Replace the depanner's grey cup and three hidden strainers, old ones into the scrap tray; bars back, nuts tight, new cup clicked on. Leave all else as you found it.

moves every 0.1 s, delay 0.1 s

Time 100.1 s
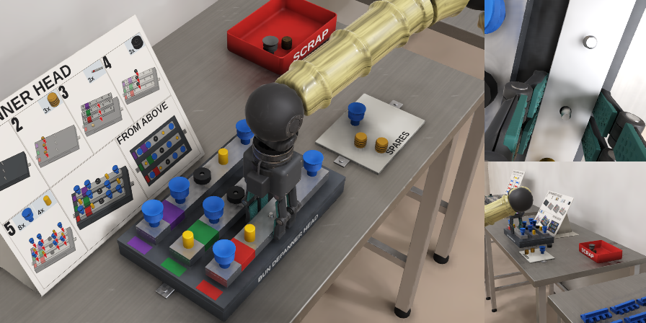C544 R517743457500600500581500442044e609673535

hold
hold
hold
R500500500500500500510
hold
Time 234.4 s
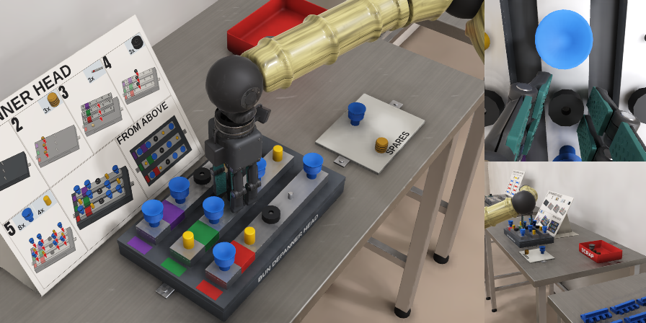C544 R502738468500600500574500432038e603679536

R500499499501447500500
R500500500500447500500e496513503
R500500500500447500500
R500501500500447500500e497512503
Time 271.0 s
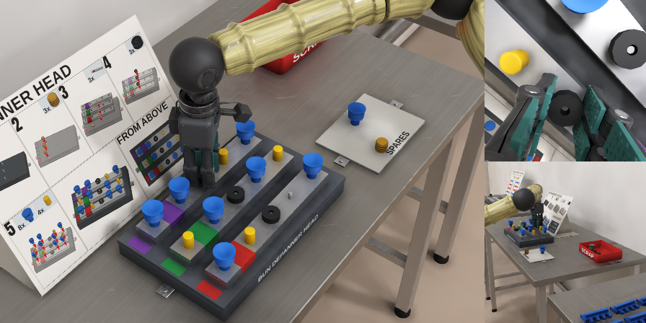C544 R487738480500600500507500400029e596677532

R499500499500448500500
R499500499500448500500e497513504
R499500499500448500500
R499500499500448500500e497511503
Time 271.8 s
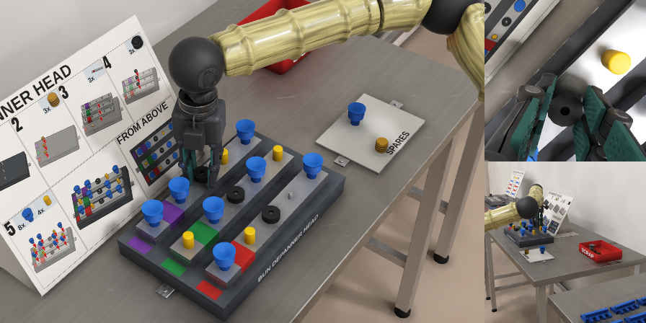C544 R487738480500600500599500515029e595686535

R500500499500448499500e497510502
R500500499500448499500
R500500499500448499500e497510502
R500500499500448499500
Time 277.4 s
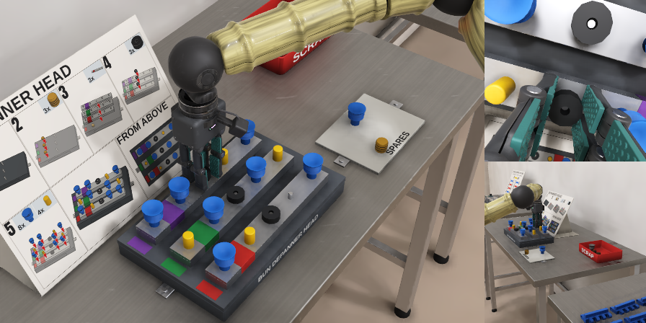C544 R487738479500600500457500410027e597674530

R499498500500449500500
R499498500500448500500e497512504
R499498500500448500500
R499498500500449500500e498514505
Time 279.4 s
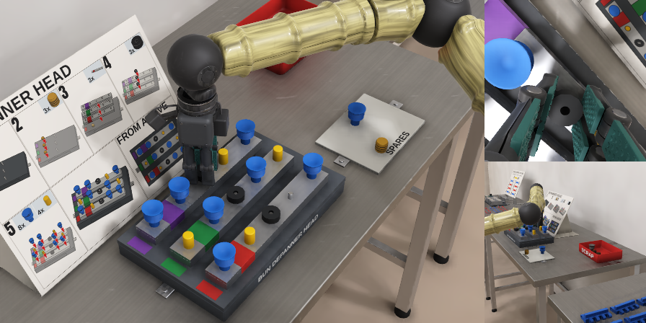C544 R487737480500600500510500599027e593693536

R500499499
R500491499
R501481500
R505471504500503500500e504490499
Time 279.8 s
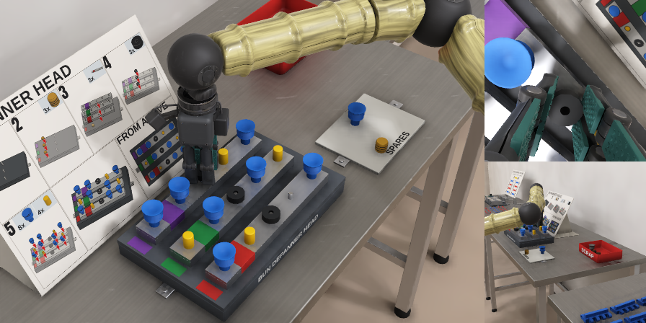C544 R487734480500600500510500599027e593691536

R511467511500508500500e511490502
R522478525500516500500e525494510
R532492537500523500500e538501517
R537500542500527500500e545506520
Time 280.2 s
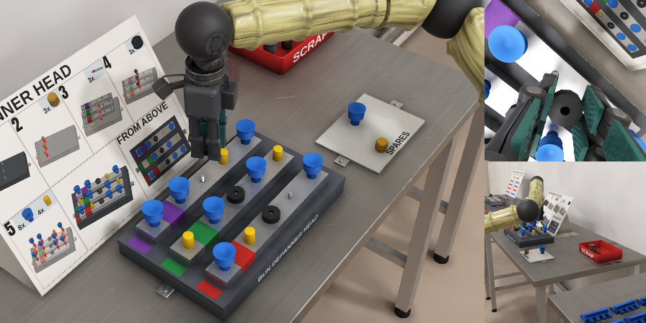C544 R496724490499600500532500595027e604689540

R538501542500528499500e546507518
R538500541500527499500e546508516
R538500542500527499500e545509514
R538500543500528500500e545510512
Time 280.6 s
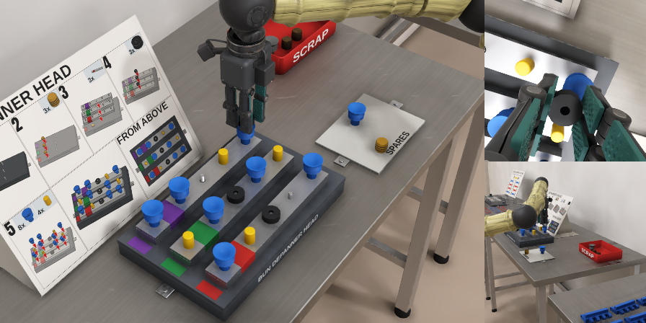C544 R512724508500600500567501574027e624693547

R537502542501527499500e542511510
R533511537501524499500e538515509
R527524530500520499500
R516540518500512499500
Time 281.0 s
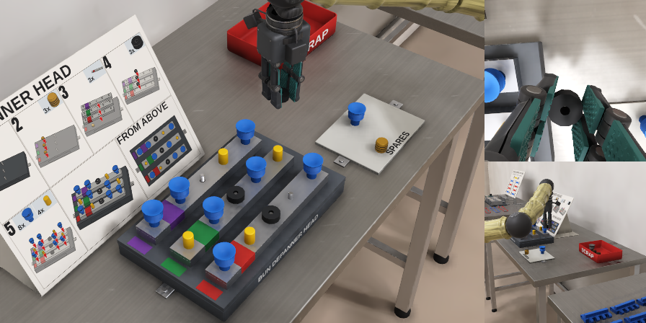C544 R527730525500600500589500545027e641699551

R505549507501505500500
R500547499
R500539498e505516503
R500526499e503512502
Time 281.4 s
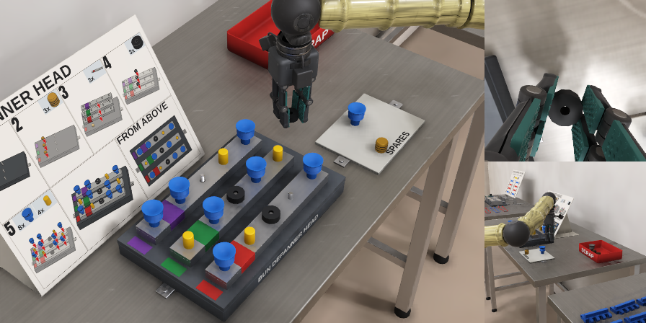C544 R528749526500600500591500541027e645706553

R500517500
R500507499
hold
hold
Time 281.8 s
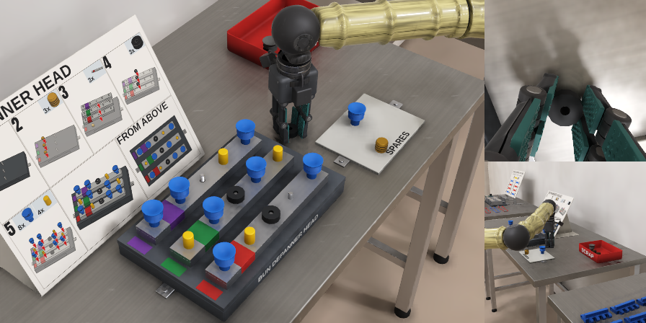C544 R528753526500600500591500541027e645707553

R500501500500500500514
hold
hold
hold
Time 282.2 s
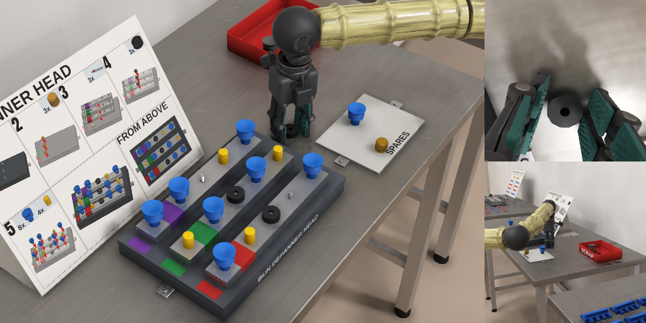C544 R528754526500600500591500541041e646707553

R500498499
R500487499
R500473499
R499456499
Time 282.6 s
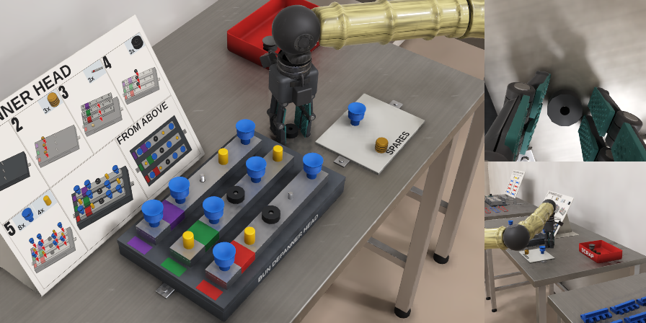C544 R528750527500600500591500541041e645705553

R498446498500500500515e492484497
R492447490500506500500e483481495
R483456480500513499500e474478493
R471473466500520499500e463478491
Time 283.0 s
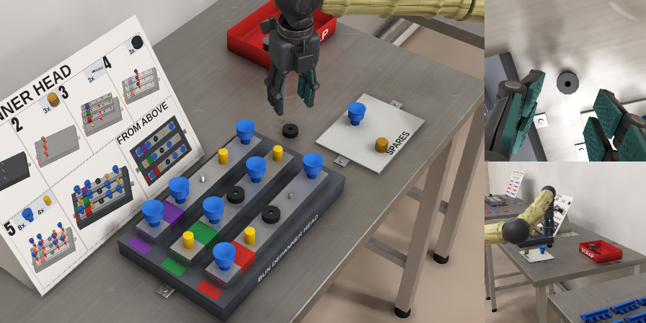C544 R524727522500600500595500532056e639697551

R462490457500527500500
R458499453500530500500
R459500452500530500500e452482484
R459500451500530500500
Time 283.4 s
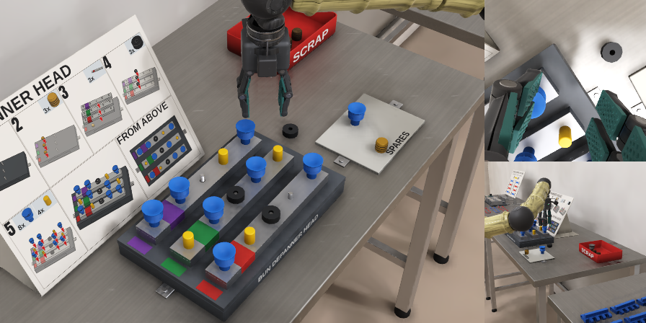C544 R508724503500600500600500490056e619688545

R458501453500530501500
R460501456500529501500e456484478
R465502459500526501500e461488479
R475507471500518501500e472494485
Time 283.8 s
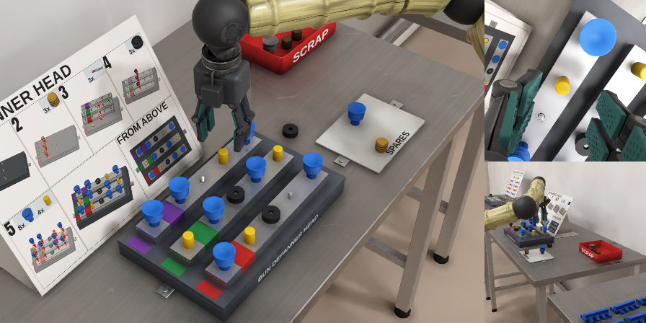C544 R491725484501600500587500450056e600681535

R485511483500511501500
R494509493
R498504498
hold
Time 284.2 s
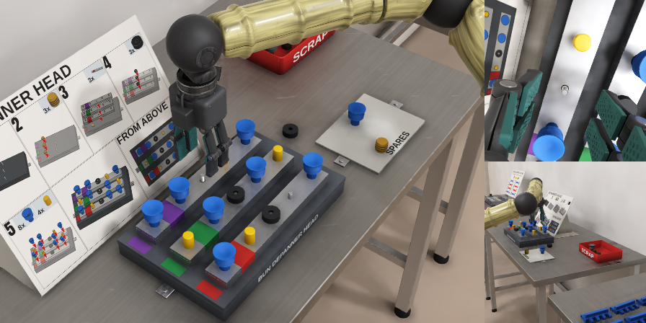C544 R487728480500600500581500442056e595680533

R500499499500501500500
hold
R500500500500500500500
R500501500
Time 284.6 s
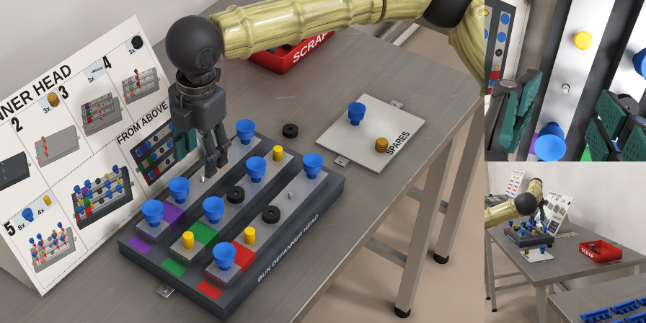C544 R487728479500600500581500441056e595680533

R500511500
R500522500
R500529500e500513505
R500529500e499514505
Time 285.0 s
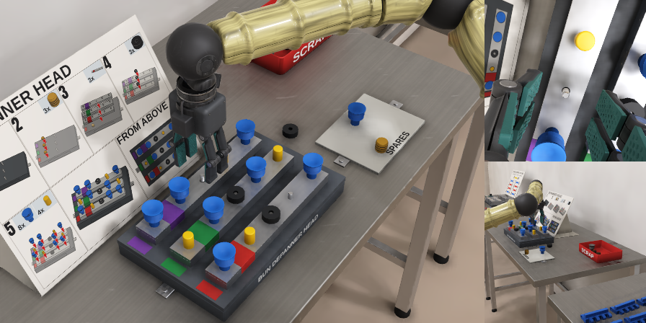C544 R487734479500600500581500441056e595683534

R500524500e499511504
R500515499e500508503
R501508499e500504501
hold
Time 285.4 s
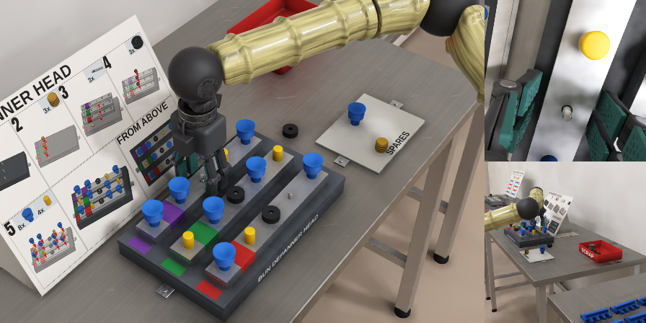C544 R487744480500600500581500442056e594687535

R500499499
hold
hold
hold
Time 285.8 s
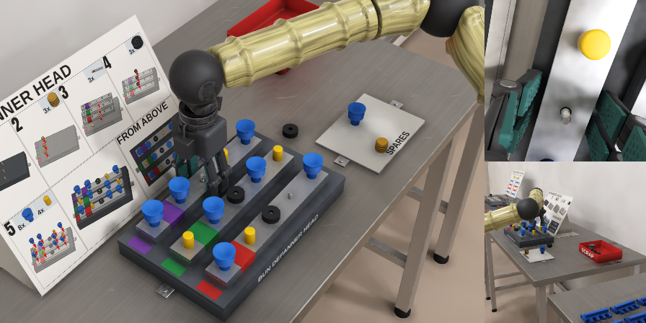C544 R487744479500600500581500441056e595687535

R500500500500501500475
hold
R500500500500500500500
hold
hold
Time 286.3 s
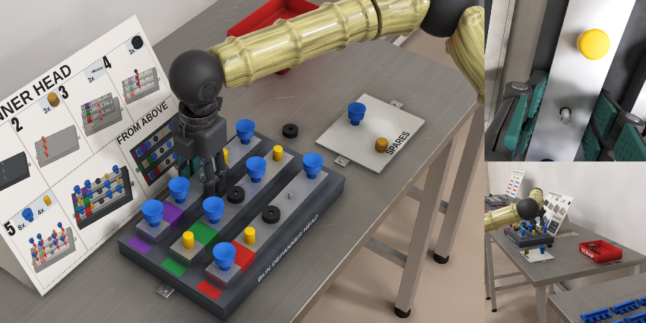C544 R487744480500600500581500441044e595687535

hold
R500495500
R500487499
R500475499
R500463499e501487496
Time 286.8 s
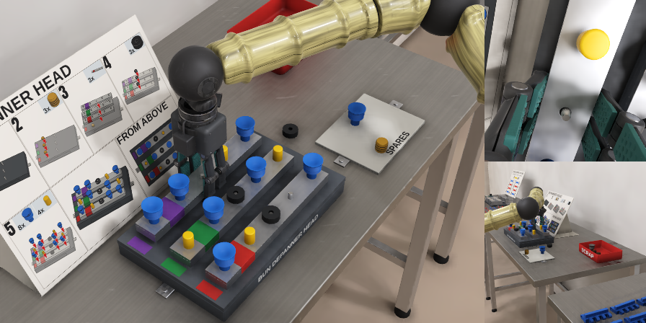C544 R487737480500600500581500441044e595684534

R506458494e504486497
R519464485e510485499
R533475476e516488502
R543486468e521492506
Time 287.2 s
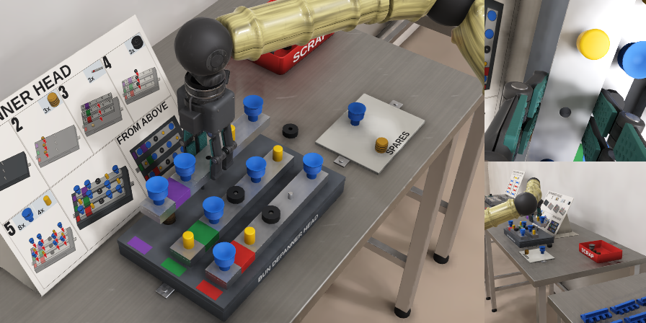C544 R497724472499600500581501441044e599679534

R548495464e521493506
R549499464e520494506
R550499463e518495505
R550499463e516494503
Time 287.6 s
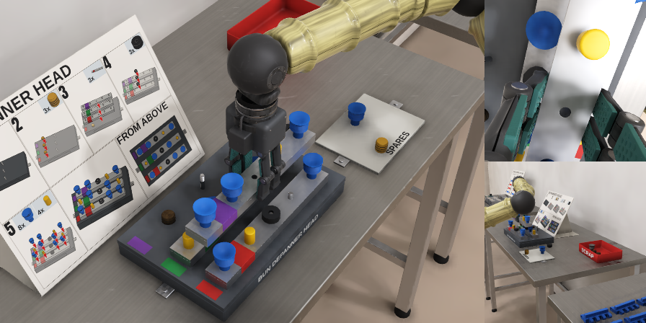C544 R516724459499600501581501441044e608676537

R548502464e513494502
R544509466e510496502
R534524474e504503503
R517543487e497514505
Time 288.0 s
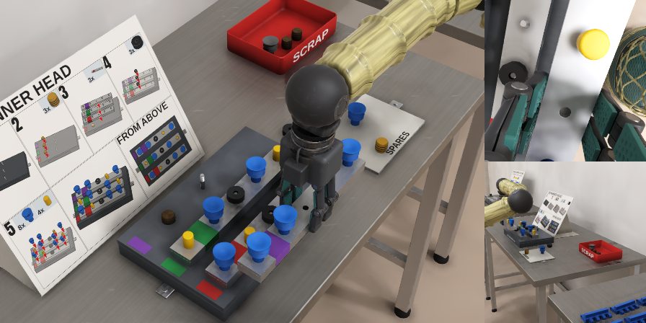C544 R534729445499600501581501441044e612675537

R504553497e493520506
R500551500e492521506
R500538500
R500524499
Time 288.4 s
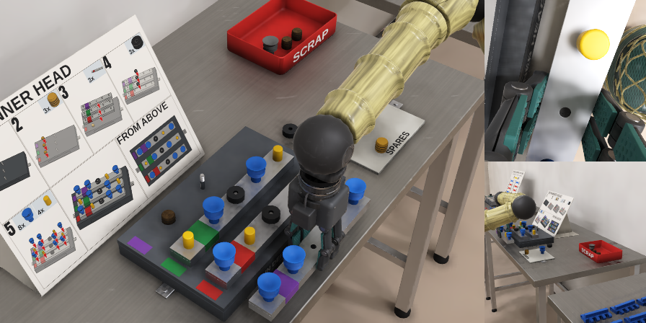C544 R535751445500600500581500441044e609683540

R500513499
R500504500
R500500500
hold
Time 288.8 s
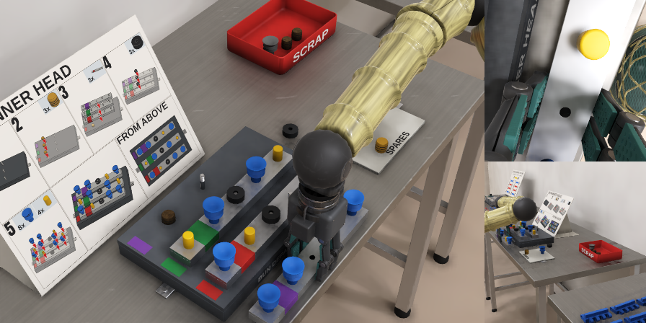C544 R535754445500600500581500441044e608684540

hold
hold
R500501499500499500511
hold
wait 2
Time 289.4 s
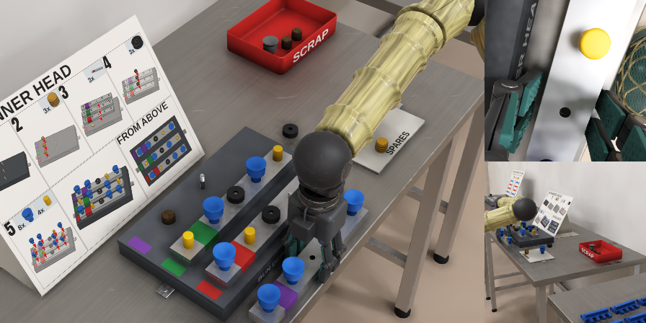C544 R535754445500600500581500442055e608684540

R500498500
R500487500
R500473500e505491498
R501456499e507485497
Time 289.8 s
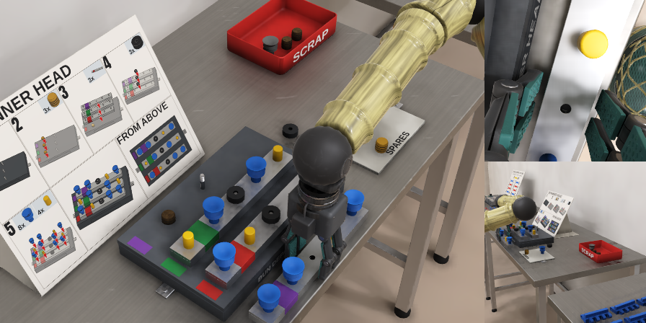C544 R535748445500600500581500442055e609682540

R499446499500500500483e508480495
R487447503e501479491
R473456507e491484489
R456474511e480491488
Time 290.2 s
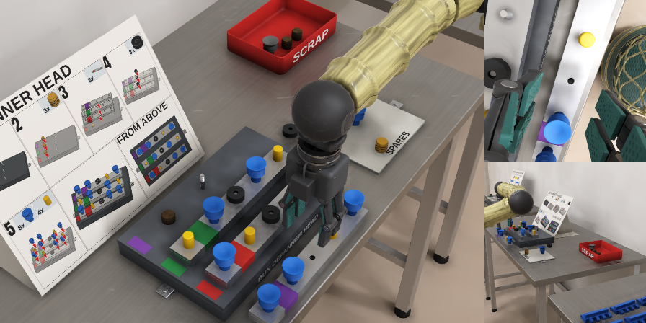C544 R530727446500600500581500442055e610674536

R444491514e471498487
R439500516e467502487
R438502516e466503486
R438502516e466502484
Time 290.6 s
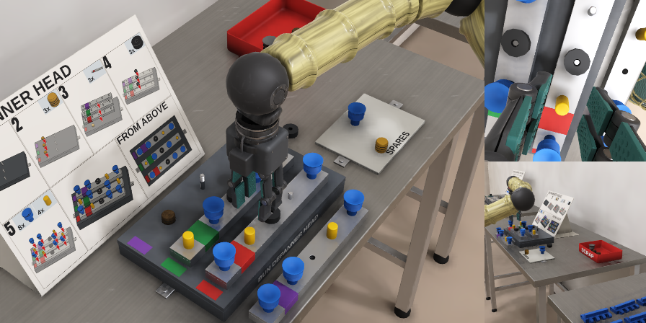C544 R505724452501600499581499442038e596674531

R438502516e466502482
R440503515e466504481
R444505515e468506482
R460512511e477507488
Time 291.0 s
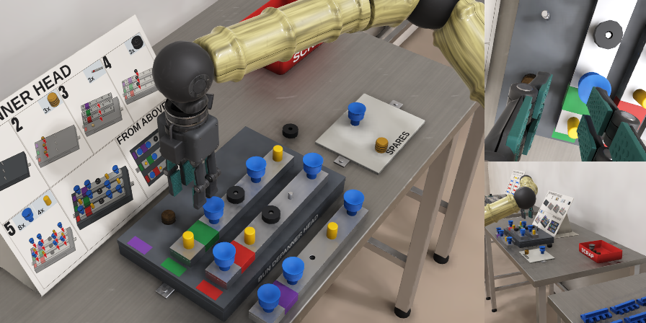C544 R477725460501600499581499442038e582676522

R478518506e487508495
R491514502e494506499
R497506501e498503500
hold
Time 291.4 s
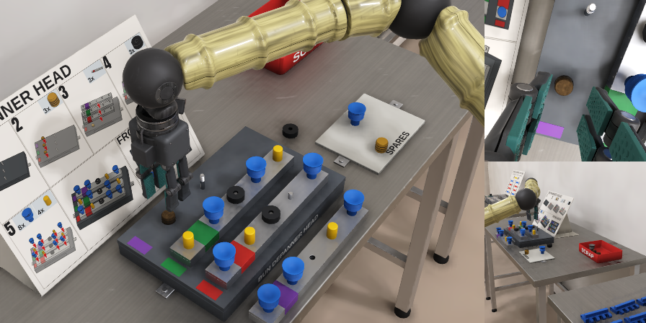C544 R473730461500600500581499442038e578678521

hold
R500510500
R500522500
R500527501e498511504
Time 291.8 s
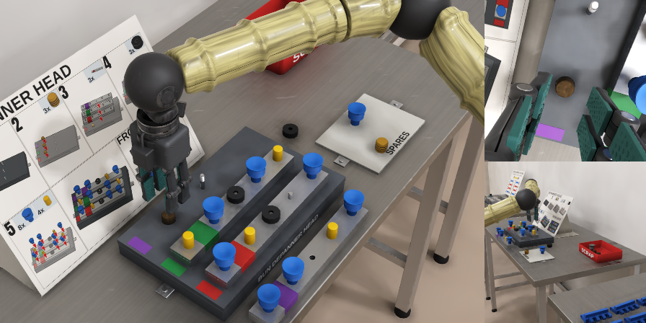C544 R474735461500600500581500442038e578679522

R500525501e497513504
R500521500
R500515499
R500507499
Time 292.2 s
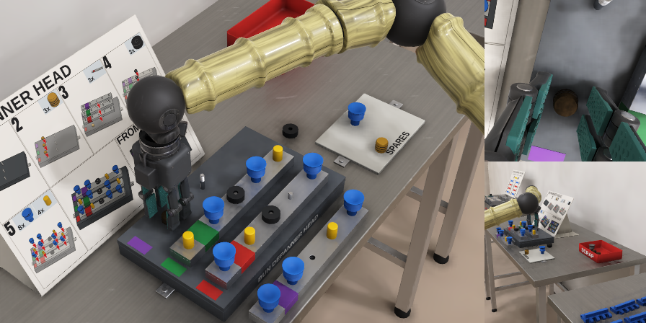C544 R473744461500600500581500442038e577683523

hold
hold
R500499500500500500472
hold
hold
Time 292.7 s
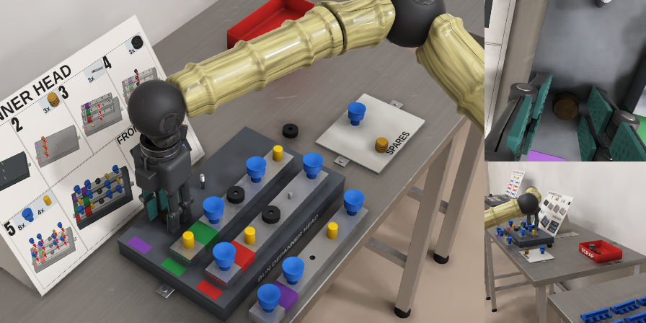C544 R473744461500600500581500442021e577684523

R500500499
R500498499
R500490499
R500479500e501493498
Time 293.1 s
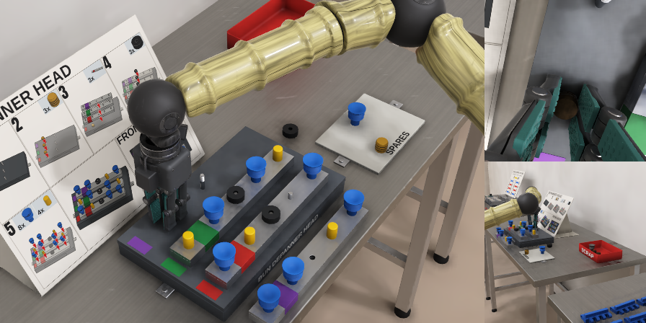C544 R473743461500600500581500442020e577683523

R500464500e502487496
R501455503e505482495
R506459518e513486502
R512471536e522494512
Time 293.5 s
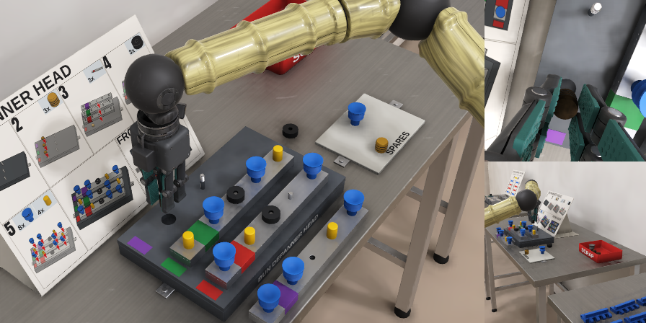C544 R474726464500600500581500442020e580677522

R516488551e528503520
R517499557e530509523
R517503558e530511522
R518503557e530510520
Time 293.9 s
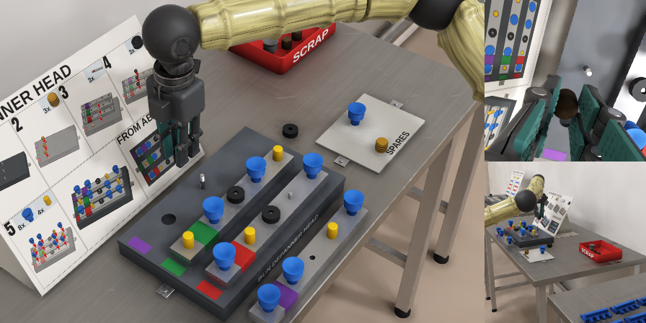C544 R481723487500600500581500442020e593680531

R518504558e529510519
R517504558e528510517
R517504557e526511515
R518504557e525512514
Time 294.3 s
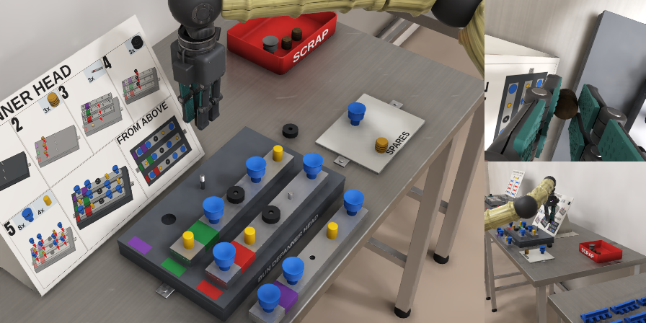C544 R489725513500600499581500442020e606685539

R518503557e524510512
R518503558e522510511
R517503557e520509509
R517504557e518508508
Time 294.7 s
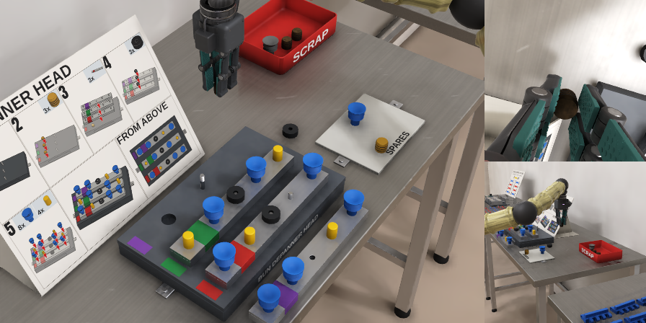C544 R495727535500600500581500442020e615689544

R517504557e516506506
R518503557e513508506
R518503557
R517503557
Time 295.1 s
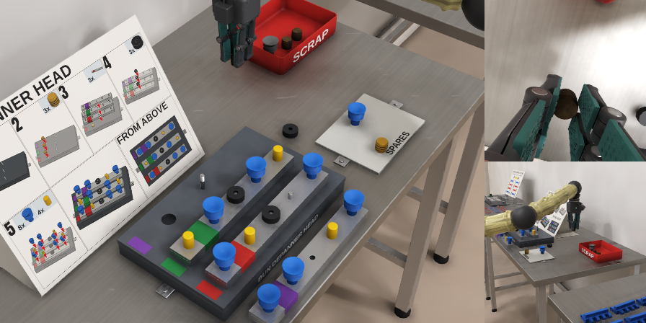C544 R503728560500600499581500442020e622692547

R517503557e504505503
R517503557e502505502
R517504556e499504501
R516503554e495504500
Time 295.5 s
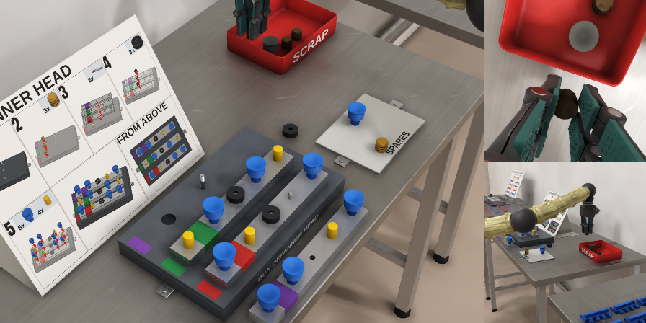C544 R510730586500600499581500442020e623694547

R512502543
R509501530
R504500514501500500500
hold
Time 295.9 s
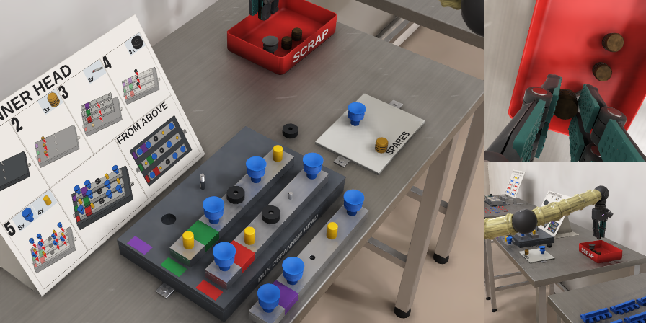C544 R515731603500600500581500442020e620695547

hold
hold
hold
R500499499
R500498499
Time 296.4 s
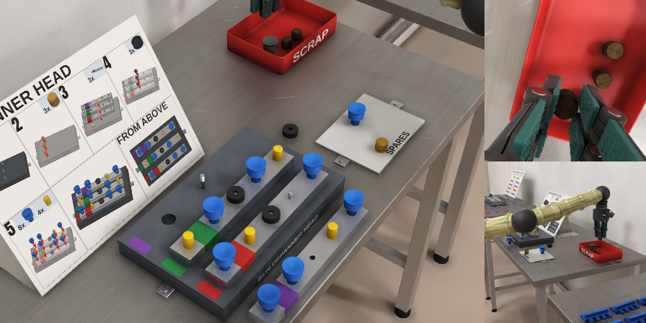C544 R515731603500600500581500442020e620695547

R499498499
hold
hold
hold
R506505505
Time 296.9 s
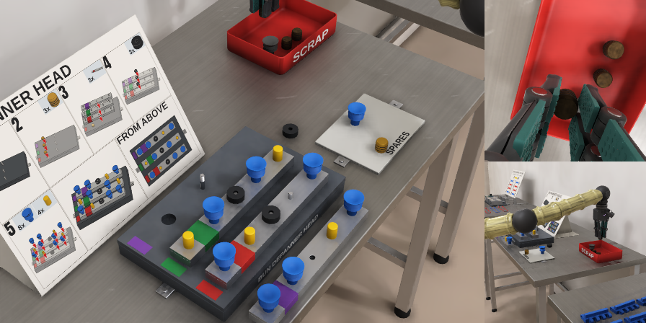C544 R515731603500600500581500442020e620695547

R510512511
R509523511
R505532506e508514505
R502532501e507515505
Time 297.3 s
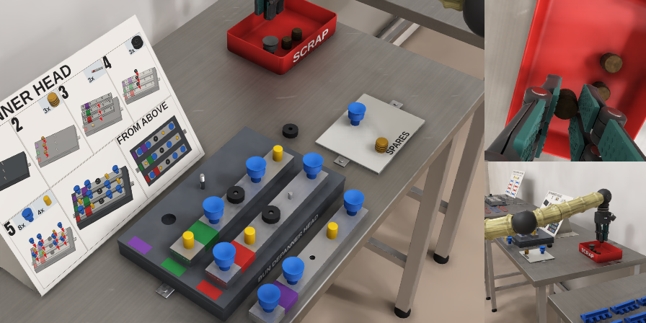C544 R518739607500600500581500442020e623699549

R500525500e505511503
R500517499e503508502
R500511499
R500505499
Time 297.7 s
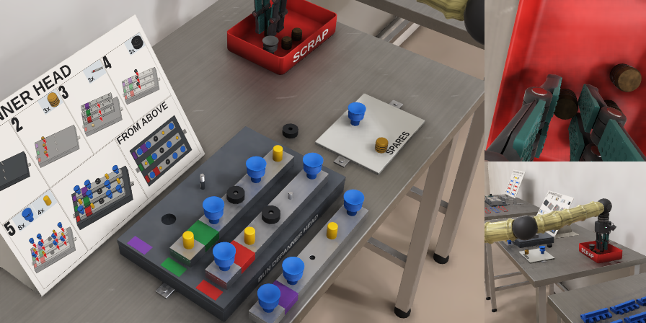C544 R518750607500600500581500442020e624703550

R500501499
hold
hold
R500499499500500500515
hold
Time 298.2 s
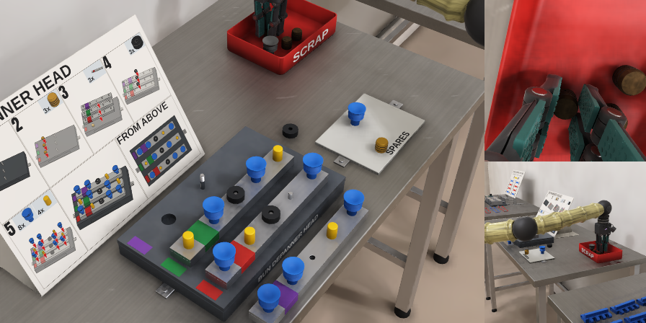C544 R518750607500600500581500442021e624703550

hold
hold
R500492499
R500478499
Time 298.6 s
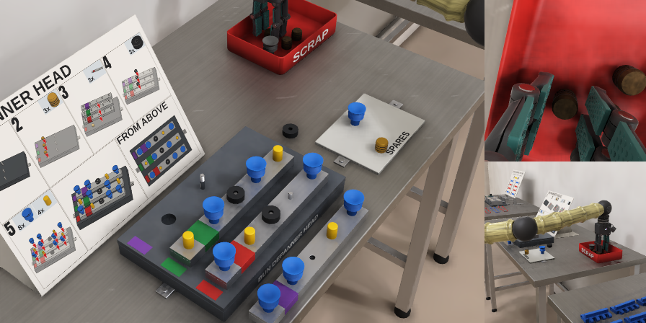C544 R518749608500600500581500442035e624702550

R505468491500500500507
R512464477
R521472463e535497506
R527486451e546507508
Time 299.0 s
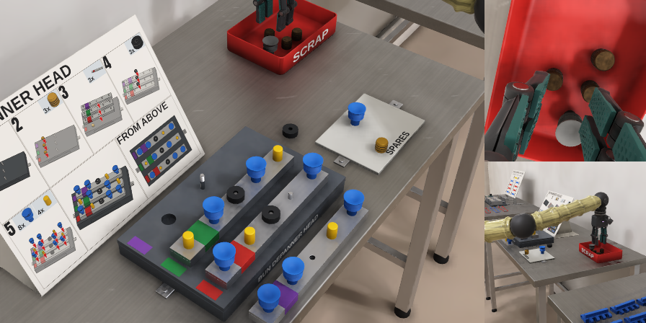C544 R523736599499600500581501442042e632698550

R531498447
R532502445
R532501443499500499500
R531500442
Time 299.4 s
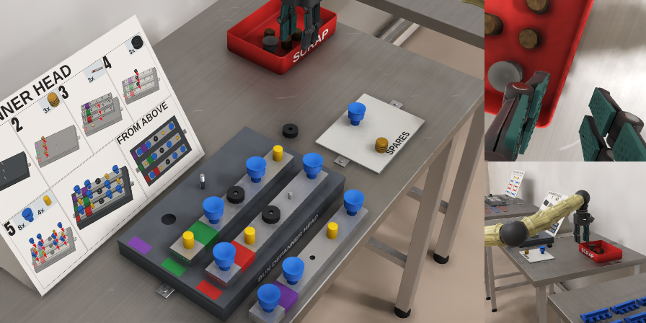C544 R537736576499600501581501442042e653703552

R531499442
R531500443e532516500
R531501444e530516499
R531502445e528514498
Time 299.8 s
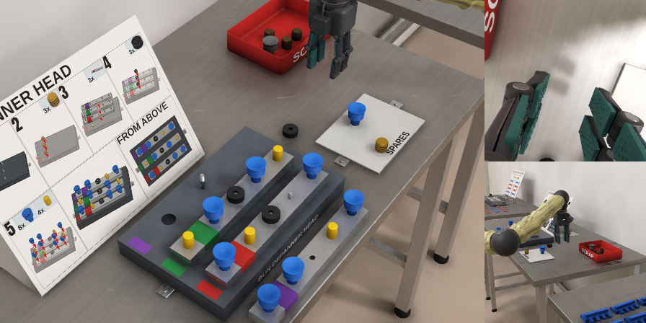C544 R550736552499600501581501442042e668709552

R532502445e524514498
R532501444
R531501445
R530501446
